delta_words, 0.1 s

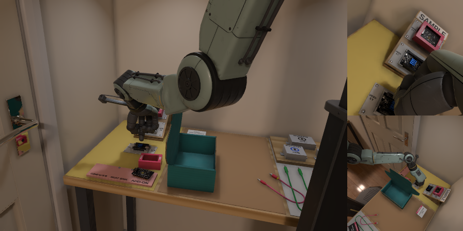R -103 422 832, 0 100 0, 29 0 96, 0, tips 41 68 103, 22 63 150, 7 54 99, -14 50 98. Base. Camera 472, 1 37 93, 100 -4 0

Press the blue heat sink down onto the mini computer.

R left 1 tipaway 0t489487496i501496499m501498491r501498484 B500500500
